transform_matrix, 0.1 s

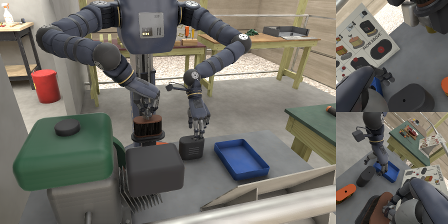R 599 -167 285, 0 1 -100, 11 99 1, 0, tips 23 42 122, 17 55 125, 6 44 64, -10 41 57, -21 40 52. L 535 48 128, 0 1 -100, -99 12 0, 72, tips 15 -3 124, 24 -90 125, 7 -90 125, -10 -40 66, -21 -39 60. Base. Camera 1202 -332 633, -82 32 -48, 36 93 2
right matrix: -0.993 0.114 0.004 0.599 0.114 0.993 0.006 -0.167 -0.003 0.006 -1.000 0.285; gripper: 0.000; thumb: 0.023 0.042 0.122; index: 0.017 0.055 0.125; middle: 0.006 0.044 0.064; ring: -0.010 0.041 0.057; little: -0.021 0.040 0.052
left matrix: -0.117 -0.993 0.002 0.535 -0.993 0.117 0.009 0.048 -0.009 -0.001 -1.000 0.128; gripper: 0.072; thumb: 0.015 -0.003 0.124; index: 0.024 -0.090 0.125; middle: 0.007 -0.090 0.125; ring: -0.010 -0.040 0.066; little: -0.021 -0.039 0.060
base: 0.000 0.000 0.000

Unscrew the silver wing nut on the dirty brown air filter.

right matrix: -0.964 -0.266 -0.009 0.594 -0.266 0.964 0.001 -0.166 0.009 0.003 -1.000 0.283; thumb: 0.014 0.056 0.116; index: 0.021 0.034 0.115; middle: 0.006 0.045 0.062
left matrix: -0.117 -0.993 0.003 0.535 -0.993 0.117 0.008 0.048 -0.009 -0.002 -1.000 0.128
